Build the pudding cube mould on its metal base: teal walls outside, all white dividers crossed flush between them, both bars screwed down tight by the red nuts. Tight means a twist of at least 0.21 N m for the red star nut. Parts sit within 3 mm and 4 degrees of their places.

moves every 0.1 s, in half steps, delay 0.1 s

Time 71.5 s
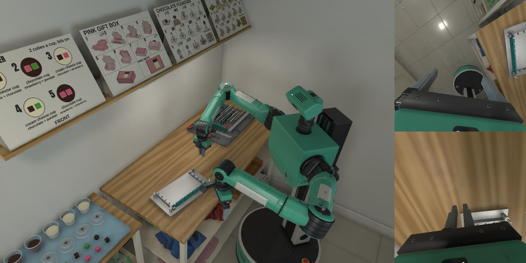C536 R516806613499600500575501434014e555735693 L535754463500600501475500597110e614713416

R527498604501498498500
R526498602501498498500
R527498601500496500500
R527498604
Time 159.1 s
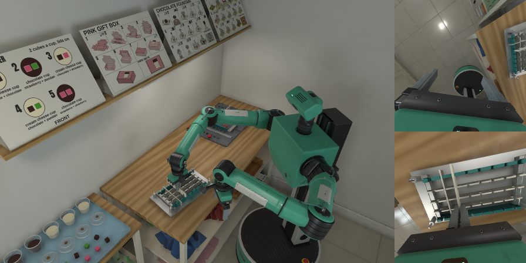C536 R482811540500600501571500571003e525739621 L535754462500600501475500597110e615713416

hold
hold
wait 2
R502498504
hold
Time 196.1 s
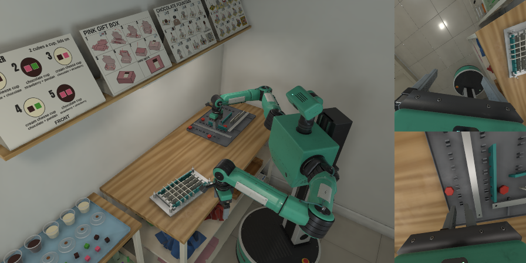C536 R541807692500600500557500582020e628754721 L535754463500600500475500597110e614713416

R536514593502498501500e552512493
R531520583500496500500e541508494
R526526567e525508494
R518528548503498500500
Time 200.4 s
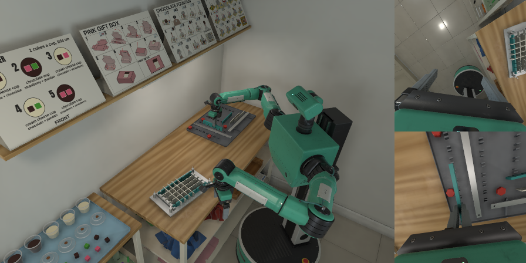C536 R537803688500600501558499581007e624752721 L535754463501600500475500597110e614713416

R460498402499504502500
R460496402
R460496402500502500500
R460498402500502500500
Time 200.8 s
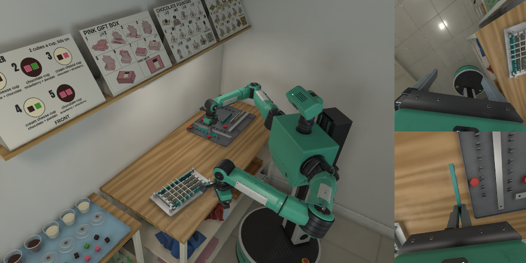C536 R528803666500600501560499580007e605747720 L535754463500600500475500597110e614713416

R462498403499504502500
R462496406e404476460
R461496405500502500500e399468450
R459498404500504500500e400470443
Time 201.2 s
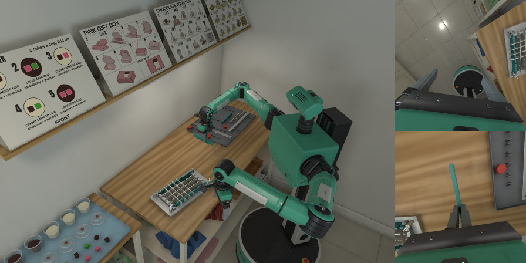C536 R519803644500600501561500579007e583742712 L535754463500600500475500597110e614713416

R459496404e408482442
R461496405499502502500e410486433
R462498403499502502500e414484429
R461498405499502502500e419486422
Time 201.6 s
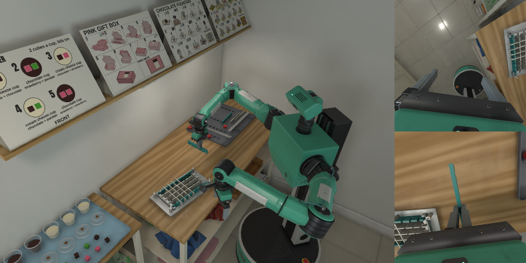C536 R510803623500600501563499578007e562737699 L535754463500600500475500597110e614713416

R459498404500504500500
R461498405
R459498404499502502500
R459498404500502503500
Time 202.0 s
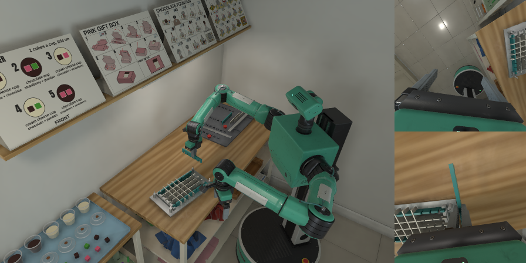C536 R501803601501600501565499576007e546734682 L535754463500600500475500597110e614713416

R461498405500504503500
R461496405e452496406
R461498405499502502500e458496402
R458498405499502502500
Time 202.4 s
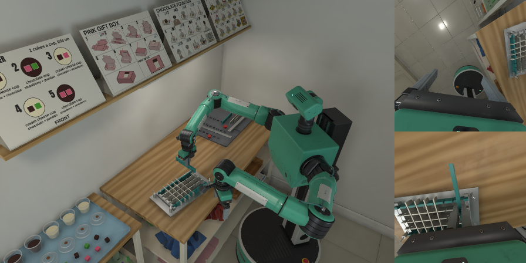C536 R492803579500600501567499575007e534734661 L535754463500600500475500597110e614713416

R458498405499502502500
R458496405499502502500
R460498406500504503500
R460500406
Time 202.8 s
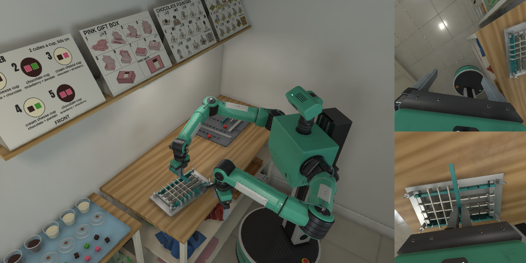C536 R483803558500600500568499573007e527735639 L535754463500600500475500597110e615713416

R461504408499502502500
R465512419499502502500
R469518429
R474520449499502504500
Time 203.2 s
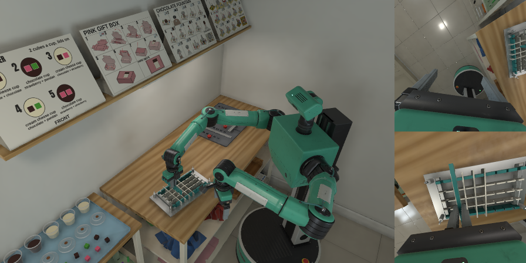C536 R475805537501600501570499572007e526738615 L535754462500600501475500597110e615713416

R483522466
R491518485
R498512496
hold
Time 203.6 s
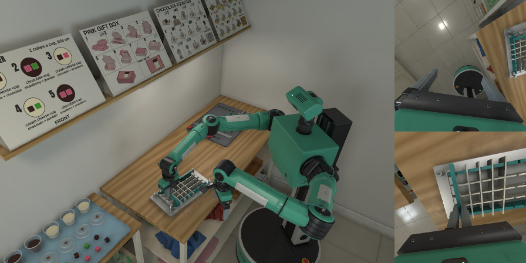C536 R471810528499600500570500571007e527743603 L535754462500600501475500597110e615713416

hold
R500498503
hold
hold
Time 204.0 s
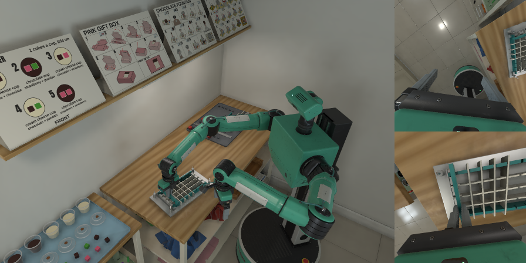C536 R471811528499600500570500571007e527743602 L535754463500600501475500597110e615713416

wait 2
R503496505
R502498507
R502498507
hold
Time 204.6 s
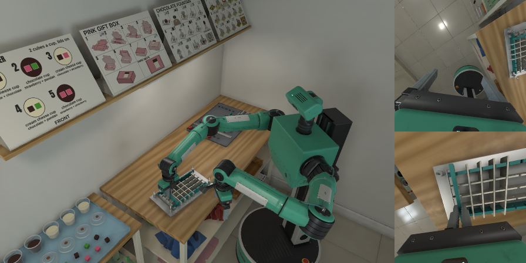C536 R471811528499600500570500571007e527743603 L535754462500600501475500597110e615713416

hold
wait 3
R503506502
R504514501
R504518501
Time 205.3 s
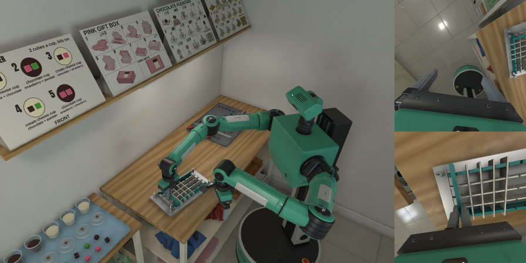C536 R471811529499600500570500571007e527743603 L535754462500600501475500597110e615713416

R503518502
R503518502
R502516501
R500514503498500499500
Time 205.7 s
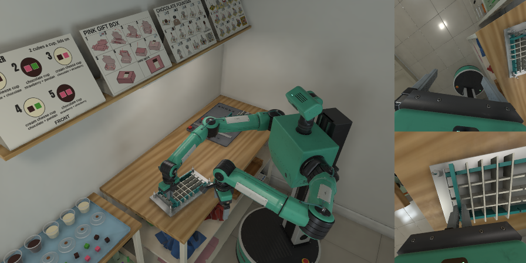C536 R471816528499600500570500571007e527746603 L535754462500600501475500597110e615713416

R502514504
R502514504
R503514502
R503510502
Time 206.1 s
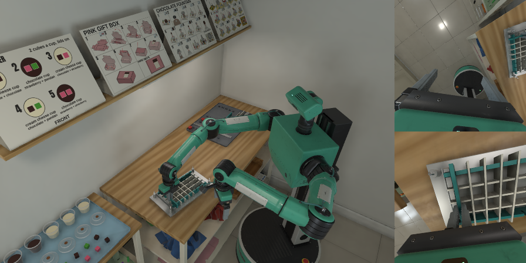C536 R471820528500600500570500571007e527748602 L535754462500600501475500597110e615713416

hold
R502500501
hold
hold
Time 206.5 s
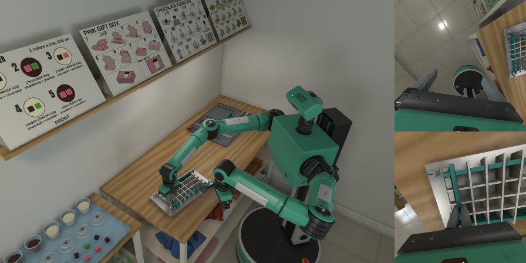C536 R471821528500600500570500571007e527749602 L535754463500600501475500597110e615713416

hold
hold
R502500504500500500512
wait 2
R502496501
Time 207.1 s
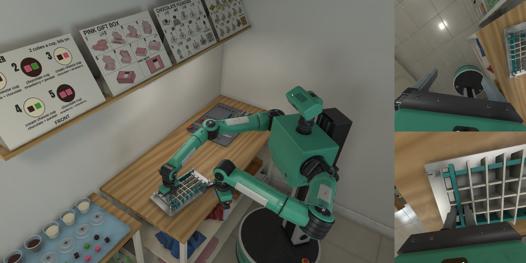C536 R471822528500600500570500571019e527749602 L535754462500600501475500597110e615713416

R502482501
R503456502
R509438520500504500500
R523434549500510500500e491454562
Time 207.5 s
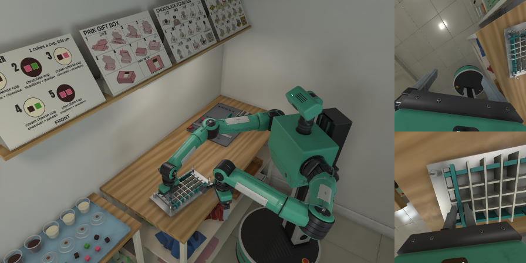C536 R471817528500600500570500571019e527747602 L535754462500600501475500597110e615713416

R534450576500514500500
R543470593500516500500
R547488599500516497500
R546496600500518497500
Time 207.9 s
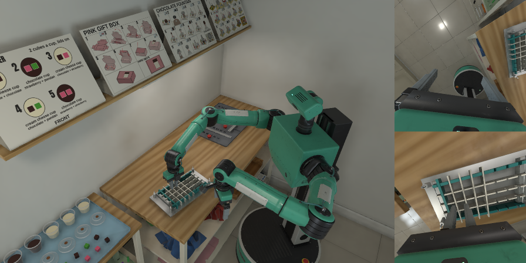C536 R477807543499600500577501564019e526738623 L535754463500600501475500597110e615713416

R547498601501518498500
R550500601501518498500
R548500600500518497500
R547500601501518498500e534494596
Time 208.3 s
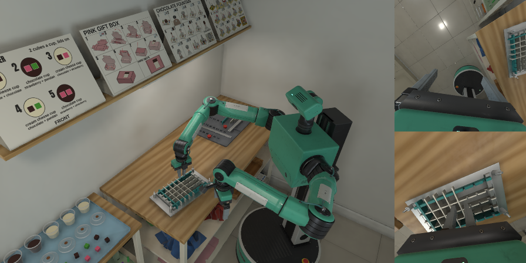C536 R487806564499600500584501554019e529735647 L535754463500600501475500597110e615713416

R547500601501518498500e539492592
R548498600501518498500e543496588
R547500601501518498500
R545500597500518497500
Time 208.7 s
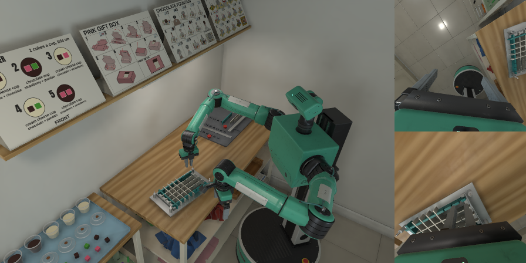C536 R497806586499600500591501541019e538733669 L535754463500600501475500597110e615713416

R545500597500518497500
R547498599500516500500
R548498600500516500500
R547498599501518498500
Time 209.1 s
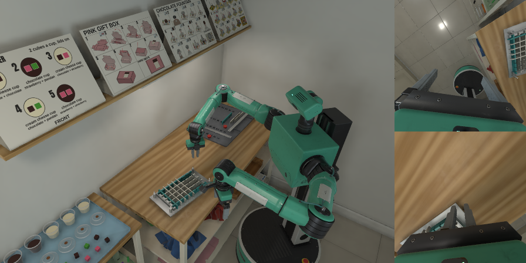C536 R506806608499600500596501529019e552735689 L535754463500600501475500597110e614713416

R545500595501518498500e575508563
R545500597501518498500
R547498599500518500500
R545498597500516500500
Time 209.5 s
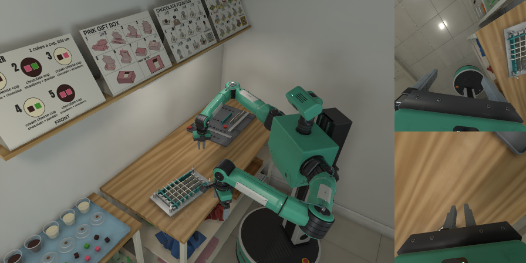C536 R515806630500600500599500516019e570738705 L535754463501600501475500597110e614713416

R546498596501516498500
R545498595503518500500
R544498596503518500500
R545498595500516500500
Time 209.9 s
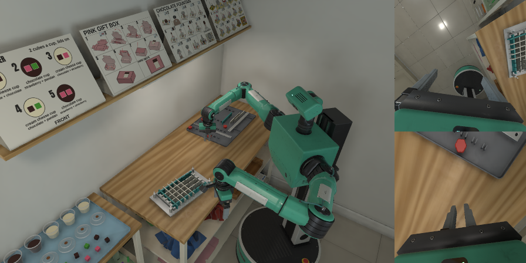C536 R525806652499600500600501502019e593745716 L535754463500600501475500597110e614713416

R545498595500516500500
R545498595501518498500
R545498597501518498500
R545498597502518501500e588526501
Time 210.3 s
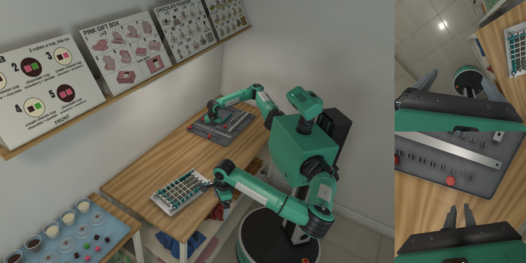C536 R534806674500600500599500489019e615750721 L535754463500600500475500597110e614713416

R544498596502518501500e579528497
R544500596500516500500e573518495
R545500595501516498500e565514493
R545498595503518500500e559514491
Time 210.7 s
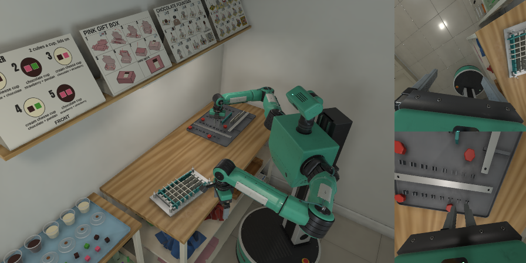C536 R544806696500600500597500476019e634756721 L535754463500600500475500597110e614713416

R545498597502518501500e550512489
R545498597502518501500e547508489
R545500597503516500500e539508490
R544504596501516498500e532504492
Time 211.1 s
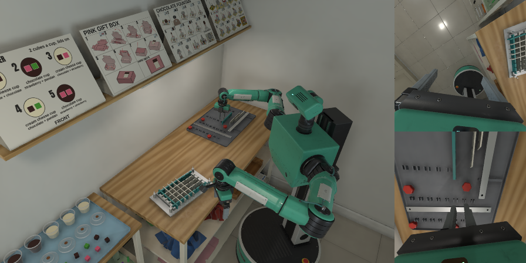C536 R553806717500600500593500463019e647759718 L535754463500600500475500597110e614713416

R540512588500516500500e523502493
R537522578502516501500e521504493
R530526562503512500500e514502496
R525528546503508500500e504504498
